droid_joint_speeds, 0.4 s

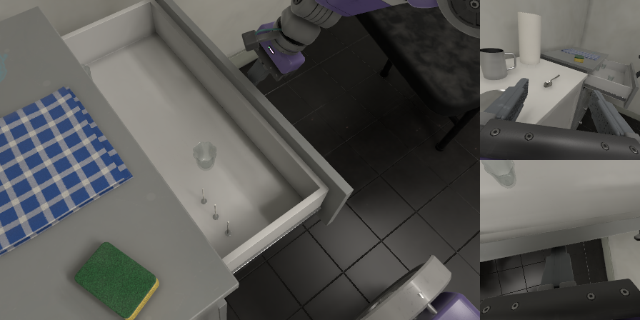R joints 76 50 -19 69 59 37 49, 146 -769 92, 36 -26 -90, 0 -96 28, 0. L joints 21 47 -6 143 101 75 -23, 362 49 254, 51 -86 -7, -86 -51 -5, 94. Torso joints 180. Camera 502 -364 725, -31 -37 -87, -80 60 3

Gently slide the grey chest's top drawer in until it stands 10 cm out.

[-0.18, 0.08, -0.03, -0.14, -0.05, -0.01, 0.24, 1.00, 0.00, 0.00, 0.00, 0.00, 0.00, 0.00, 0.00, 0.00, 0.000]
